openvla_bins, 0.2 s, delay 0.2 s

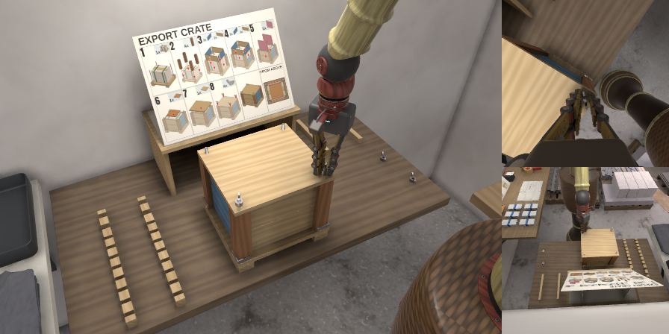R 180 -2 984, 3 75 67, 87 31 -39, 16. Base. Camera 917, -3 -74 -67

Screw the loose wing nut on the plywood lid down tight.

128 128 128 128 129 128 53 128 128 128
